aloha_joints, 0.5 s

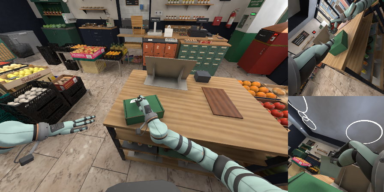R joints 30 24 -48 114 -41 -48 103, 501 8 1037, 80 47 -39, 44 0 90, 0, tips 13 33 104, 18 42 105, 3 46 104. L joints 46 110 -69 134 -32 12 105, 354 275 993, 18 -22 -96, -59 76 -28, 24, tips 47 -87 63, 22 -119 84, 4 -129 86. Torso joints 283. Base. Camera 121 -6 1418, 74 -5 -67, -6 -100 0
[0.804, 1.917, -1.201, 2.336, -0.566, 0.215, 1.829, 0.30, 0.047, -0.087, 0.063, 0.022, -0.119, 0.084, 0.004, -0.129, 0.086, 0.516, 0.428, -0.839, 1.990, -0.721, -0.837, 1.794, 0.00, 0.013, 0.033, 0.104, 0.018, 0.042, 0.105, 0.003, 0.046, 0.104, 0.283, 0.000, 0.000, 0.000]

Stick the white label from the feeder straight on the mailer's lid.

[0.802, 1.922, -1.203, 2.335, -0.529, 0.218, 1.788, 0.30, 0.047, -0.087, 0.063, 0.022, -0.120, 0.082, 0.004, -0.129, 0.085, 0.518, 0.425, -0.841, 1.991, -0.718, -0.840, 1.790, 0.00, 0.014, 0.038, 0.103, 0.017, 0.038, 0.104, 0.003, 0.044, 0.103, 0.283, 0.017, -0.110, 0.145]
